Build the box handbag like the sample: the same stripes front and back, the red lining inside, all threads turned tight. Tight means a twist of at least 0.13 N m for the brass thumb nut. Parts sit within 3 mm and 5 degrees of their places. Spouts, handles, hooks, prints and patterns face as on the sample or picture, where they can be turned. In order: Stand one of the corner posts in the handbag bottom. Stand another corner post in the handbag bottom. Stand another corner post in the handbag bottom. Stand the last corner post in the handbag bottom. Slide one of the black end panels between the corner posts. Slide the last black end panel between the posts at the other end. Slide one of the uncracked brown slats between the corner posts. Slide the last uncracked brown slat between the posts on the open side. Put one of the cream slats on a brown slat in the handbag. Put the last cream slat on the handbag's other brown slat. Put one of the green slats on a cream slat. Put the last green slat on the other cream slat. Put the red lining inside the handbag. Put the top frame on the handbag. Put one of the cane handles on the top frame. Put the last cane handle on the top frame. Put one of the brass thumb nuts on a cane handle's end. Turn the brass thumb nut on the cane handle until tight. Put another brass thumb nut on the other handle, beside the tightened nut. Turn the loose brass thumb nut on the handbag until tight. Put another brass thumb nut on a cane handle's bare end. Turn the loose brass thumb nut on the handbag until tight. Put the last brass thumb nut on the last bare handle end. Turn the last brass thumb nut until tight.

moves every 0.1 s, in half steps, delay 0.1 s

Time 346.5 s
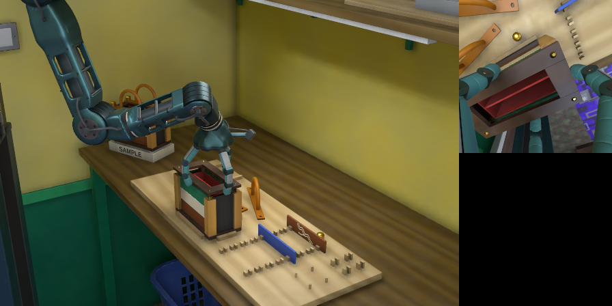C523 R488665592500600498453498412106t500438653i552530653m446531652e417626591

Ri483492499m518489499
Ri483492499m518489499
R500502500i483492499m518489499
R500504500502500500500i483492499m518489499
R500510500i483492499m518488499
R500516500t500510500i486494500m514491500
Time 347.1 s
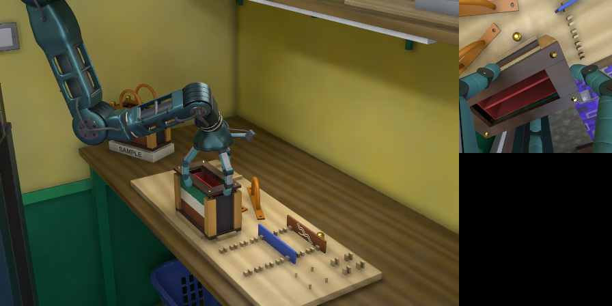C523 R488666592500600499453499412106t500438653i552530653m446531652e417626591

R500514500t500504500i495498500m505496500
Rt500499500i501500500m499500500
R500502500
Rt500498500i501501500m499501500
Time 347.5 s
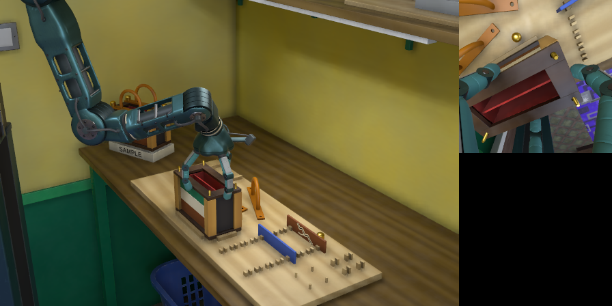C523 R488669592500600499453499412110t500436653i554531653m444532652e417626591

Rt500498500i502501500m499501500
Rt500496500i503502500m497502500
hold
Rt500498500i503501500m499501500
R500496500
R500486500
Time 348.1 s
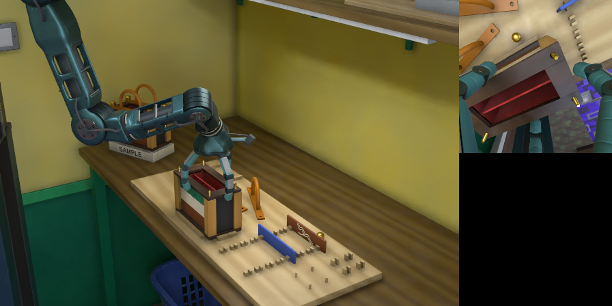C523 R488668592500600499453499412118t500432653i557533653m442534652e417626591

R501472504t500506500i498499500m503498500
R502450516500504500500t500511500i492496500m508495500
R504438534500510500500t500512500i490494500m511494501
R505454563500516500500i490494500m511494501
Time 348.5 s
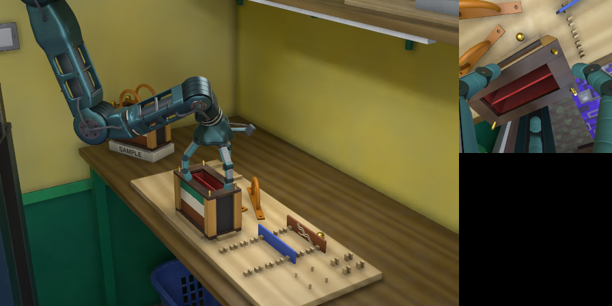C523 R488659596500600499450499413101t500442653i551530653m448530652e419626592

R507478587500522502500t500504500i490494500m510494500
R508496599502526501500t500503500i490494500m510494500
R509510601502526500500t500505500i490494500m510494500
R507532593501524498500t500507500i490494500m510494500
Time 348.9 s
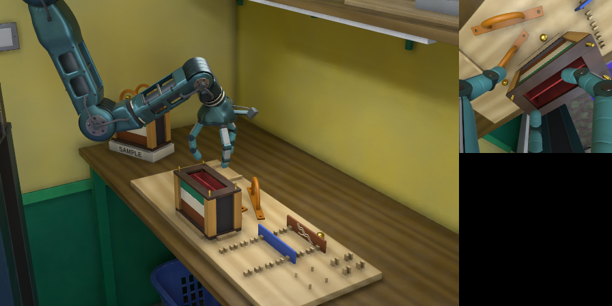C523 R490657616499600500435499424079t500448653i539523653m461523653e419626598

R506552581500522498500t500510500i489494500m511494500
R505566561500516500500t500512500i489494500m511494500
R504566540502510500500t500512500i489494500m511493500
R503550520502506500500t500513500i490494500m510494500
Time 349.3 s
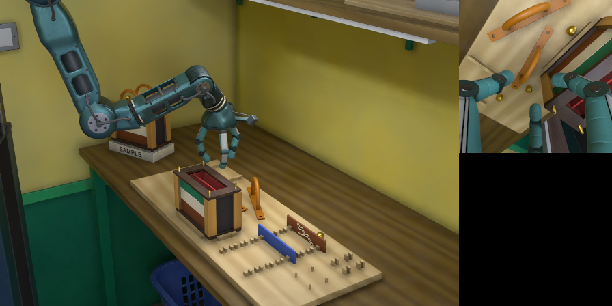C523 R491670630499600500426499432050t500461653i527515653m473515653e416626601

R500528506t500513499i495497499m506497499
R500512500t500507499
R500504498t500504498i493496497m507496497
Rt500502500i498499500m501499500
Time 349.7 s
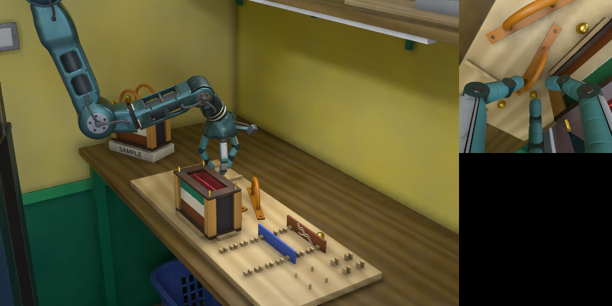C523 R491673631499600500426500433032t500473652i520512652m480511652e416626601

Rt500503501
hold
Rt500501500i499499500m501499500
Rt500506498i492495497m508495497
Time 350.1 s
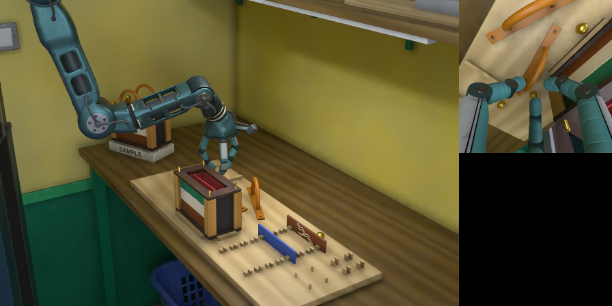C523 R491673631499600500426500433029t500475653i519511652m481511652e415626601

Rt500502500i501500500m499500500
hold
Ri505503502
hold
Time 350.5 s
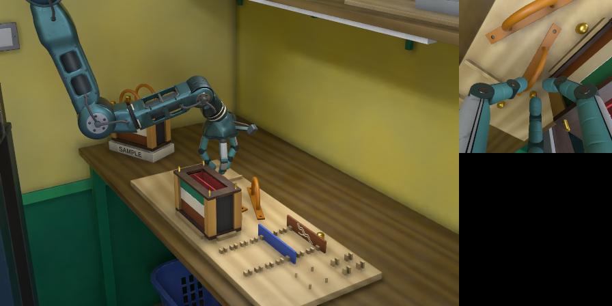C523 R491673631499600500426500433027t500478652i519511652m481511652e415626601

hold
R500504500
R500510500500500498500
R498522500
R498532500
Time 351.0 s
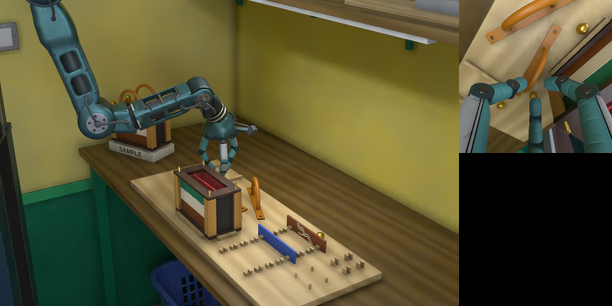C523 R491675631500600500426500433029t500477653i520511652m481511652e415627601

R500536500
R502534500t500503500i498499500m502499500
R500526500t500509500i493496500m506496500
R500516500t500505500i491495500m509495500
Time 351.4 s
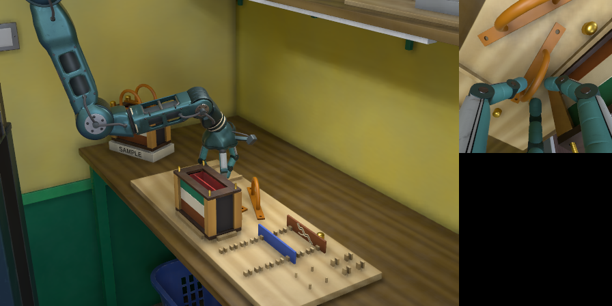C523 R491682631500600500426500433026t500479653i519511653m481511652e414627601

Rt500505500i495497500m504498500
Rt500504500i496498500m504498500
Rt500504499i496498498m503498499
Rt500502500i498499500m501499500
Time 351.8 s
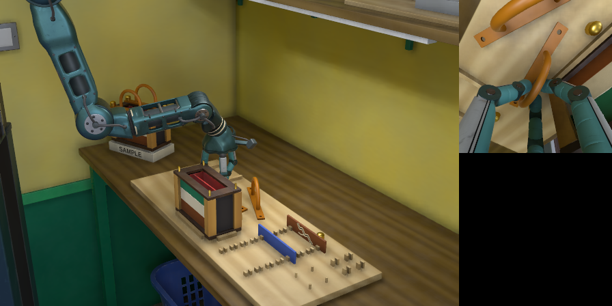C523 R491684631500600500426500433011t500487653i512507653m488507652e414627601

Rm501499500
hold
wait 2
R500490500
R500474500
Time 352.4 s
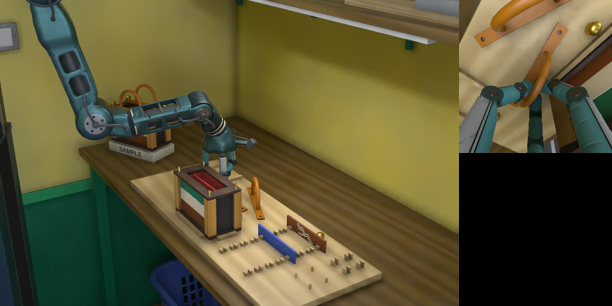C523 R491684631500600500426500433008t500488653i511506653m489506652e414627601

R500446500
R500422500
R499406496
R495404489500502500500
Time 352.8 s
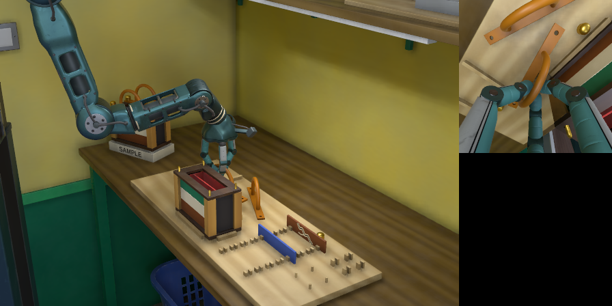C523 R491671631501600500426501433008t500487653i511506653m489506652e416626601

R487408474500504502500
R477416458500506502500
R471424443500510502500
R465436433499512502500
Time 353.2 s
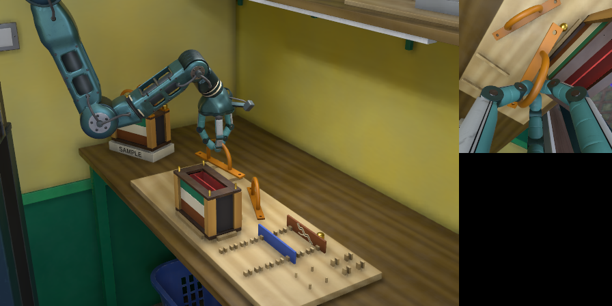C523 R488651624501600501423501436008t500487653i511506653m489506652e417626600

R460456421499512502500
R456478416498512500500
R456492414498514500500
R457500420500514502500
